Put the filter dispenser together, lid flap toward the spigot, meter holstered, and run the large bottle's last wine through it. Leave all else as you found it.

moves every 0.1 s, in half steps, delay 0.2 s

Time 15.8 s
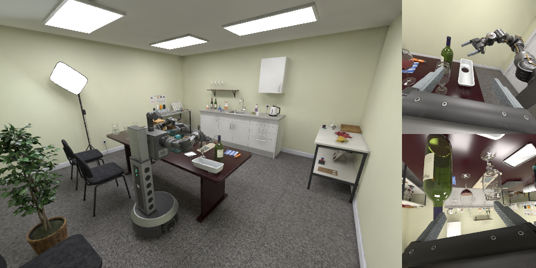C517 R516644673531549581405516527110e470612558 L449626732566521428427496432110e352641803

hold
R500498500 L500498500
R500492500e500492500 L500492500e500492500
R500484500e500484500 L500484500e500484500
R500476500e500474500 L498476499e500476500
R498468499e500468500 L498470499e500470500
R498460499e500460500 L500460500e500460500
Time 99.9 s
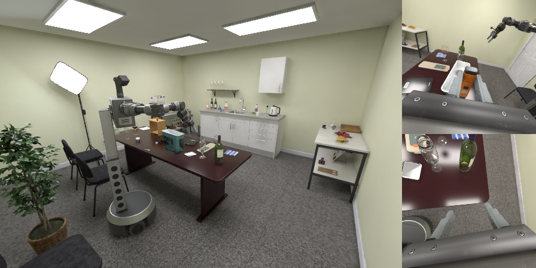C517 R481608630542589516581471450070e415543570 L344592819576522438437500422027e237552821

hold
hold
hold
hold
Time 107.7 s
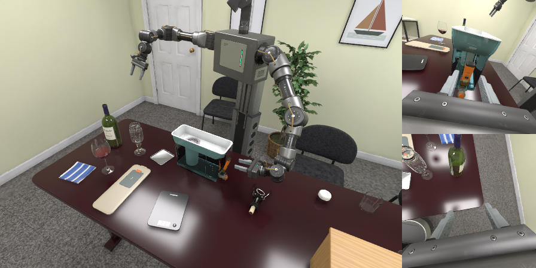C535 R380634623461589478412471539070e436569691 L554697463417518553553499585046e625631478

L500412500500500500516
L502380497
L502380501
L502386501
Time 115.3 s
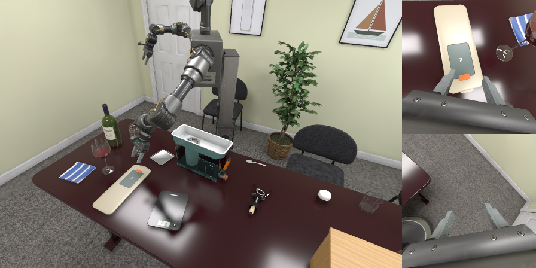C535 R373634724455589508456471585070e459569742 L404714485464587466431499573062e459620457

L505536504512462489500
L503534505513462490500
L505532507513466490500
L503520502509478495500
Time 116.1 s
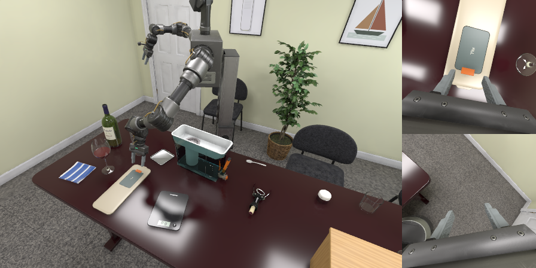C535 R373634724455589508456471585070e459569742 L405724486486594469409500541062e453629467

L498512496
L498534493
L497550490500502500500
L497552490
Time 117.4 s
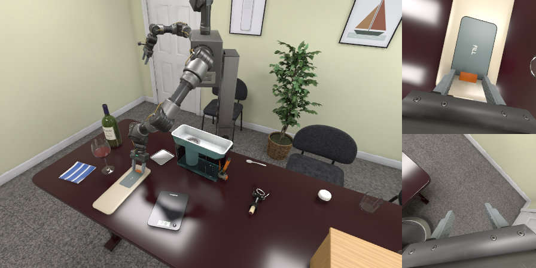C535 R373634724455589508456471585070e459569742 L404737484486594469409500542062e454634471

hold
hold
hold
hold
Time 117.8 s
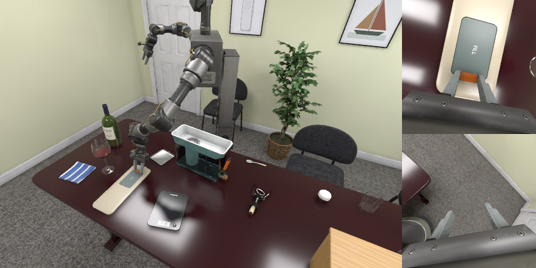C535 R373634724455589508456471585070e459569742 L404737484485594468409500542040e454634471

hold
L501486498501500498500
L501472498
L498452493501500498496
L494440488500500500508
L491428480
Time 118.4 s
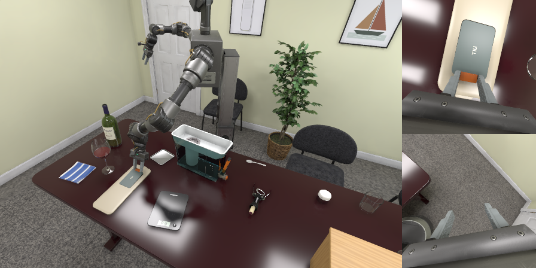C535 R373634724455589508456471585070e459569742 L404732484486594469409500542040e454632469

L488426473500500500500
L485428465
L481432459
L477436451
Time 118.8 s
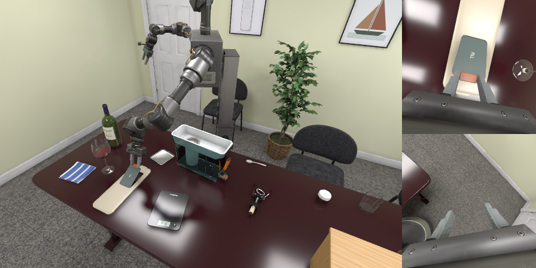C535 R373634724455589508456471585070e459569742 L402720480486594469409500542040e454627464

L474444446
L472452439
L471460434
L468468431
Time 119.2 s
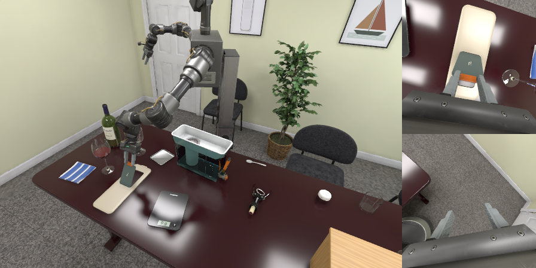C535 R373634724455589508456471585070e459569742 L398708470486594470409500542040e454619459

L466478427
L466492427
L467504425
L467514425
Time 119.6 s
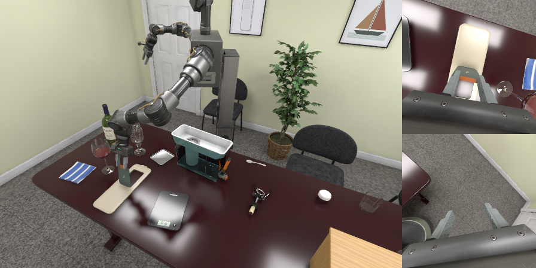C535 R373634724455589508456471585070e459569742 L392703457486594470409500542040e454614456

L468520431
L479516453
hold
hold
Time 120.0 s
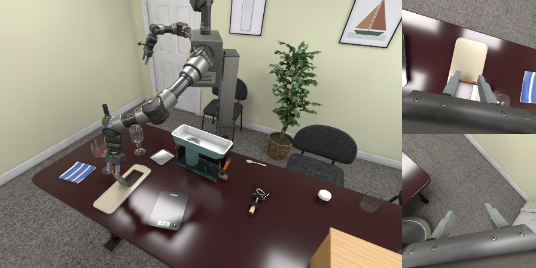C535 R373634724455589508456471585070e459569742 L385705443486594470409500542040e451613457

hold
hold
L500500500500500500518
L500502500
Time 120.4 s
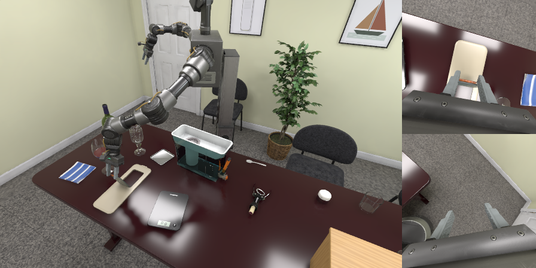C535 R373634724455589508456471585070e459569742 L385705442486594469409500542040e450613458

hold
hold
hold
hold
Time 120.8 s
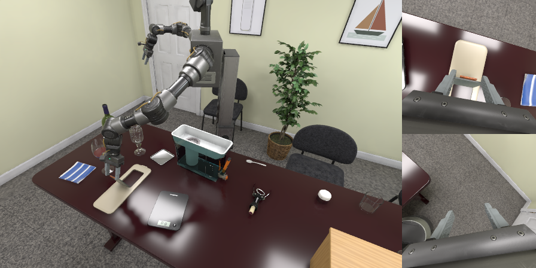C535 R373634724455589508456471585070e459569742 L385706442486594469409500542058e450613458

L502486504
L505464509
L522452520
L549462534
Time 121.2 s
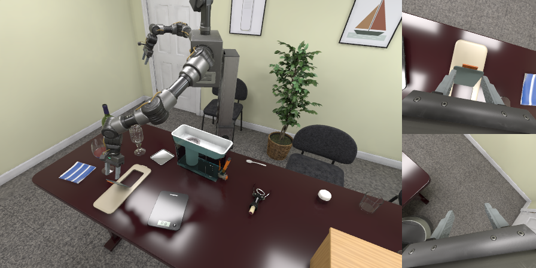C535 R373634724455589508456471585070e459569742 L385704442486594469409500542058e451613458

L574484548501500498497e543486465
L588498557501500498496
L586520558
L578544557500500500497
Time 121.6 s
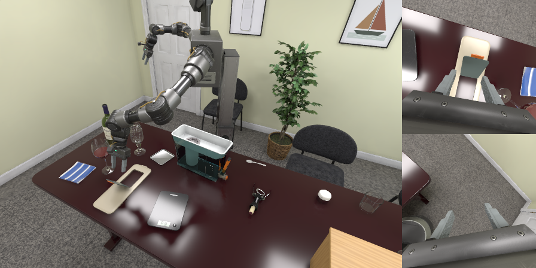C535 R373634724455589508456471585070e459569742 L397698451485594469409500542054e459609450

L556568545
L533584529
L513592513
L502588504
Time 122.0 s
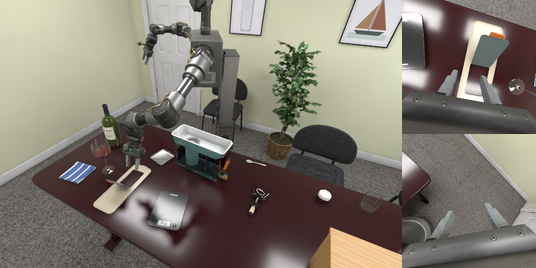C535 R373634724455589508456471585070e459569742 L408707459485594469409500542051e464612449

L499566502
L499534502
L500508500
hold
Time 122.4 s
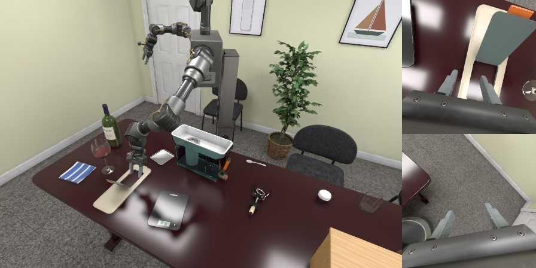C535 R373634724455589508456471585070e459569742 L409722460486594469409500542051e463620454

hold
L498520493
L496542489
L494554488
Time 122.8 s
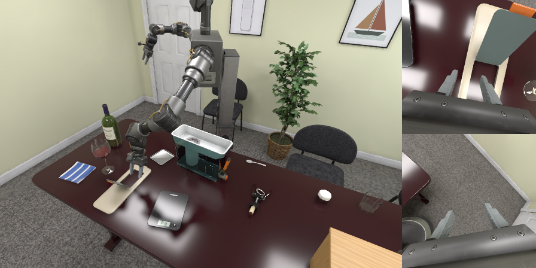C535 R373634724455589508456471585070e459569742 L409722460485594469409500542051e463621454

L494550488
L496546492
L499540492
L498532496
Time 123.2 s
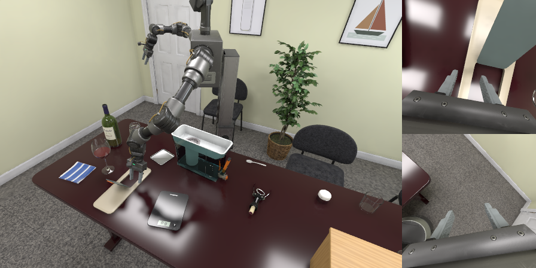C535 R373634724455589508456471585070e459569742 L408732458486594469409500542051e462625458

L499526494
L498518499
hold
hold
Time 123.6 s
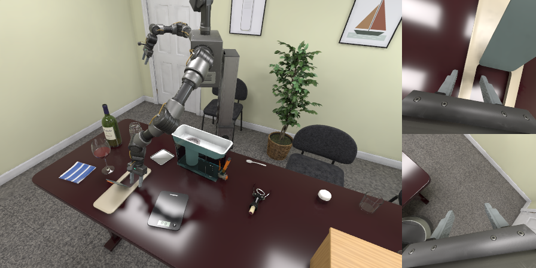C535 R373634724455589508456471585070e459569742 L407739457486594469409500542051e461629461

L500500500500500500460
L500500500500500500460
L500500500500500500460
L500498500500500500460
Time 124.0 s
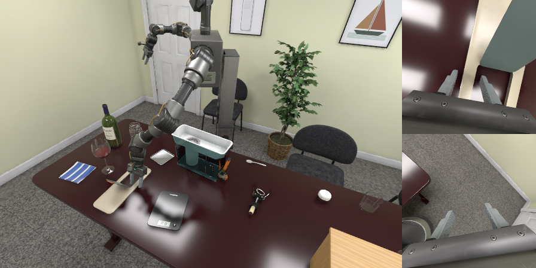C535 R373634724455589508456471585070e459569742 L407739457486594469409500542050e461630462

L500498500500500500471
hold
L500500500
hold
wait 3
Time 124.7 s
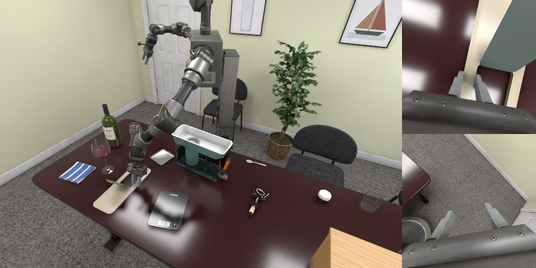C535 R373634724455589508456471585070e459569742 L407739457486594469409500542026e461630462

L502500501
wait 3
L500470500
L500440500
L498410499
L500400503
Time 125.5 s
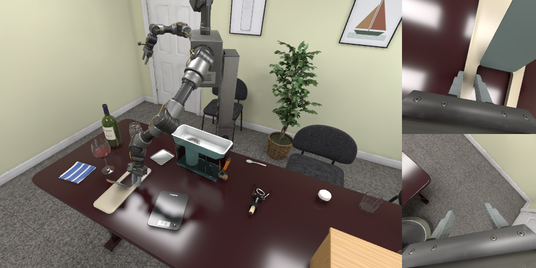C535 R373634724455589508456471585070e459569742 L407736457486594469409500542026e462627459

L499386504
L501380506
L501376506e500438467
L501376506500502500500e497438472
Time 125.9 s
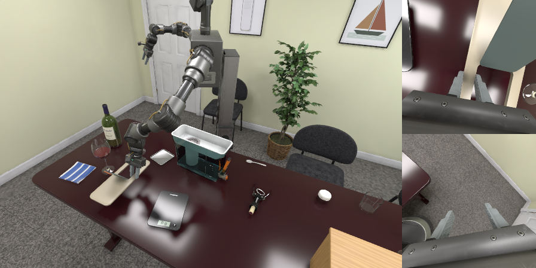C535 R373634724455589508456471585070e459569742 L408717458485594469409500542026e464617451

L501386506500510500500
L498398506500518500500e504444475
L498412506500528500500e509444476
L498424506500536500500e514444476
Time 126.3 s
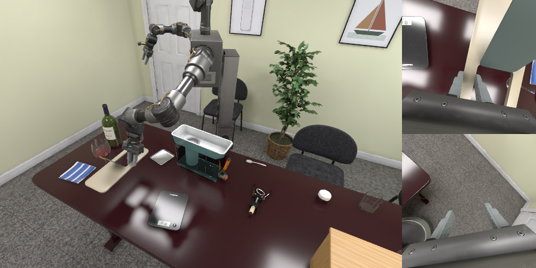C535 R373634724455589508456471585070e459569742 L408694459484594470411500546026e465605446

L501434506499540502500e526458477
L498436506499540502500e529462477
L499440507502540501500
L498442509502540501500
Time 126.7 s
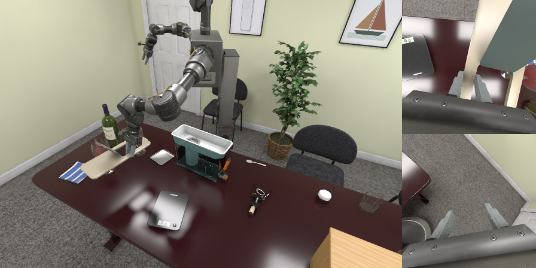C535 R373634724455589508456471585070e459569742 L407681460478594474423500563026e468598442

L500444513500542503500
L500448516500540503500
L499450517500540503500
L501454518502540501500
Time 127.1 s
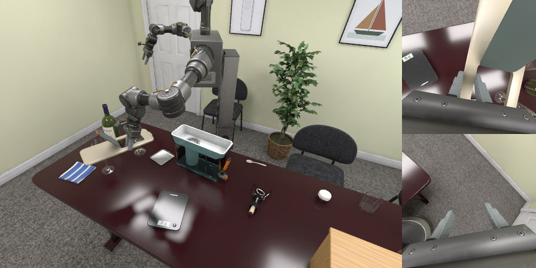C535 R373634724455589508456471585070e459569742 L407669462470594482446499584026e475590438

L503458522502542501500
L503462528502540501500
L507468533502540501500
L509472537502540501500
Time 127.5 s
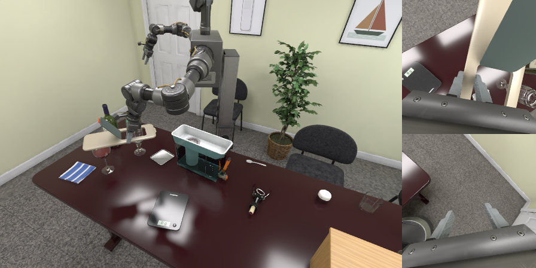C535 R373634724455589508456471585070e459569742 L408661465467594490468498595026e478587436

L509476540502540501500
L508480545502540501500
L510484549502540501500
L510488551502540501500
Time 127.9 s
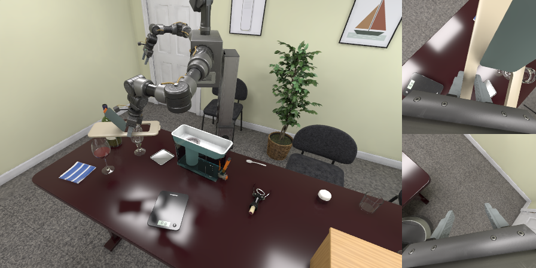C535 R373634724455589508456471585070e459569742 L409656472465594500495498600026e480585435

L512490553502540501500
L512492556503540500500
L514494560503542500500
L516496561503542500500
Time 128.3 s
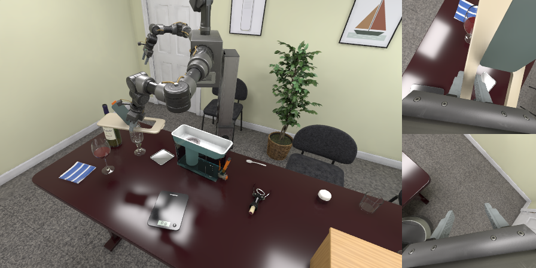C535 R373634724455589508456471585070e459569742 L411653483467594511526498597026e479585436

L516498561503540500500
L515498558503540500500
L516498561503540500500
L517498559502540501500e470506512
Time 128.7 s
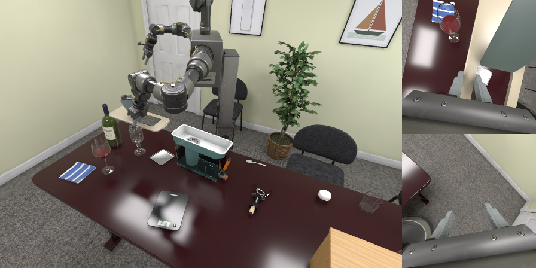C535 R373634724455589508456471585070e459569742 L414652495472594521551497586026e474587437

L517498562503540500500e467504512
L516498561503540500500e462500516
L516498561503542500500e462502516
L517500559503542500500e457494519
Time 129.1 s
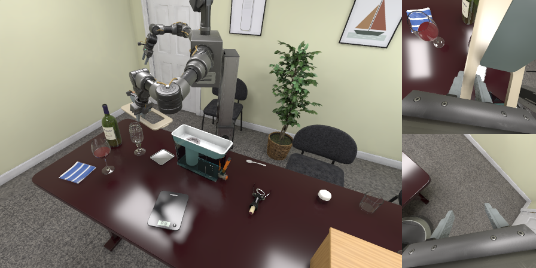C535 R373634724455589508456471585070e459569742 L417652505477593528571496571026e470588439

L518500561501540498500e453492521
L518498561501540498500e449496526
L519498563503540500500e449496529
L519498566503542500500e443490534
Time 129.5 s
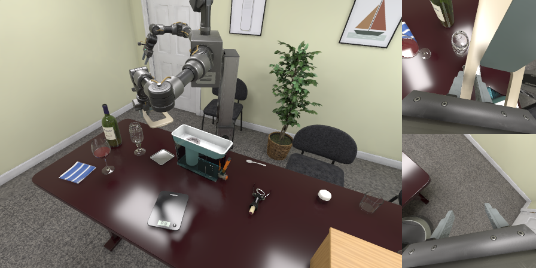C535 R373634724455589508456471585070e459569742 L420653517487593533587495548026e461587443

L519498569503542500500e439486538
L520498565501538498500e440488540
L514498544501524498500e458490530
L508500519501510498500
